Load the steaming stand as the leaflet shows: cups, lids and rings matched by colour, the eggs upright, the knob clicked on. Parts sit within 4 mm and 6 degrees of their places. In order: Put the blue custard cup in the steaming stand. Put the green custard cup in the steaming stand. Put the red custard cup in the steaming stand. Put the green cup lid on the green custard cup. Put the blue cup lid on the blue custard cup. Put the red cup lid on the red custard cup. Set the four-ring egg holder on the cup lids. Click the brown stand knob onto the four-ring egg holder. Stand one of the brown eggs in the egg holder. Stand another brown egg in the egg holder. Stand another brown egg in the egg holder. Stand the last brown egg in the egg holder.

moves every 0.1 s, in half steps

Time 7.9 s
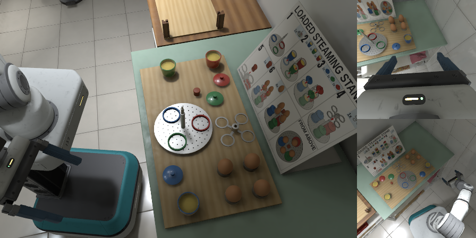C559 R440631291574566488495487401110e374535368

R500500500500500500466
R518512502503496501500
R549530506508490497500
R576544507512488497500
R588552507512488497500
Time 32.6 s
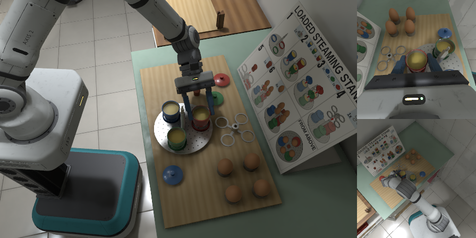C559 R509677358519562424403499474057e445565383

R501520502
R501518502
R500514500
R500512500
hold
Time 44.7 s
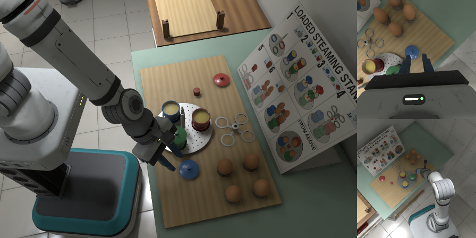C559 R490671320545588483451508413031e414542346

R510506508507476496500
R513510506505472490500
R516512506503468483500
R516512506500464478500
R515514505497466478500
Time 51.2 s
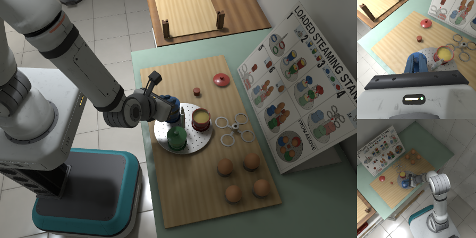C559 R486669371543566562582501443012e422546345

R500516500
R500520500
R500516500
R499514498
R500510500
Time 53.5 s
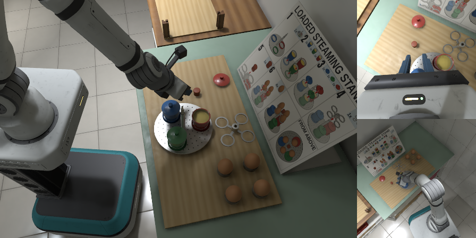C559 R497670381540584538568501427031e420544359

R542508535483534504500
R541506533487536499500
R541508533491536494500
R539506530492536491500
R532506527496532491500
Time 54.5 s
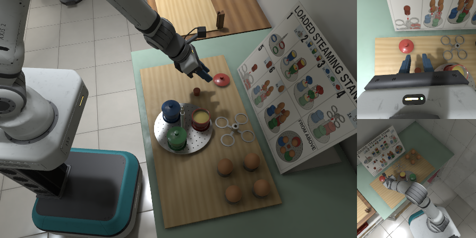C559 R517674397562578500516488402031e430552378

R539510534510526475500
R539514534514526474500
R538520533515522476500
R529526526512516482500
R519524518508510490500
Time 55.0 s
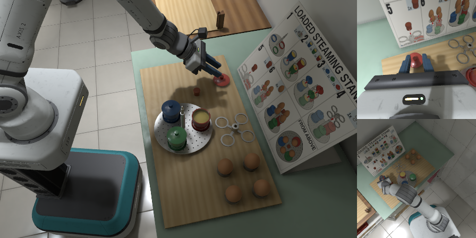C559 R527678406576565494494498400031e438561388

R507514507504506495500
R501504502
hold
hold
hold
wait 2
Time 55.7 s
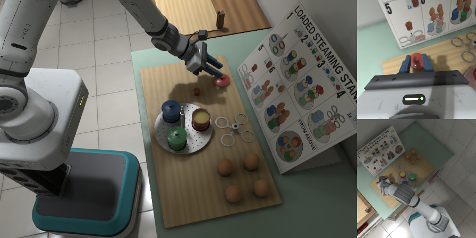C559 R527680407577563493491500400031e440563390

R507518500
R516534499500498500500
R518536498
R511524498
R504510499
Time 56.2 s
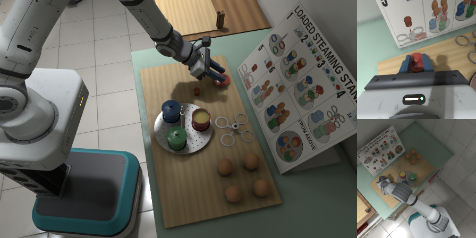C559 R530687407577563493492500400031e445568391

hold
hold
R499500498500500500477
R500500500
R500500500
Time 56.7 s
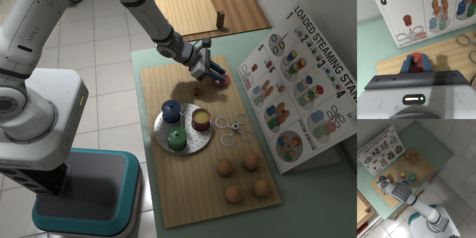C559 R531687407577563493492500400022e445568391

hold
hold
hold
hold
R500498500500500500495
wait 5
R496478493500504500500
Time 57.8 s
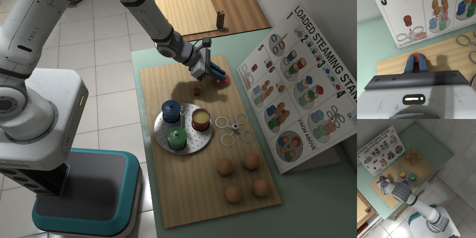C559 R531687406577563493492500400012e445568391

R490458480500508500500
R476448449500516500500
R462454417500526500500
R457458401500532500500
R455460398499536498500
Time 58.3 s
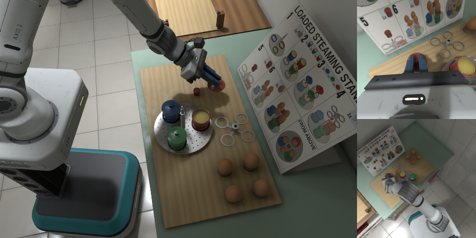C559 R523675389575563479472500404012e437558384

R454462396500536500500
R452464398498536501500
R452468398498534501500
R455478405498532501500
R466498429500522500500
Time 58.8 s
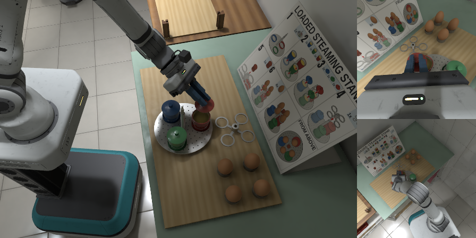C559 R511667364565563458446500416012e429550375

R479514457499512498500
R491514479497506499500
hold
hold
hold
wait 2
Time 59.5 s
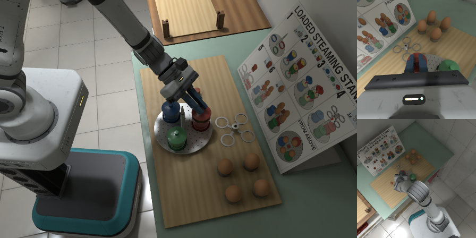C559 R510669360564562455443499418012e430551374

hold
R500508500
R500516500
R500520500
R500518500
R500514500
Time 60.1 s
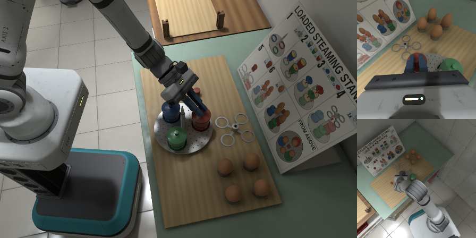C559 R510673360564562455443499418012e433553375

R500510500
hold
hold
R500502500500500500519
hold
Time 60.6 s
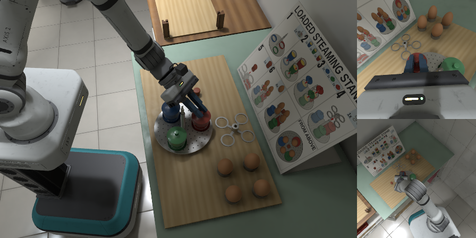C559 R510674360564562455443499418018e434554375

hold
hold
hold
hold
R509480499500506500500
R519464497501514502500
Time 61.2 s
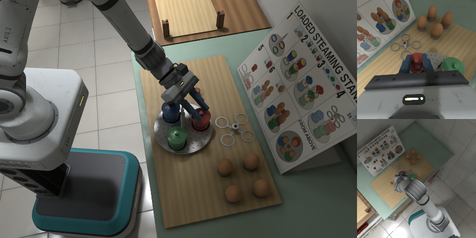C559 R510673360563562454441499419031e433553375

R540470495501526502500
R556490494503534501500
R563504494503538501500
R558504493503540501508
R552506495501540502500
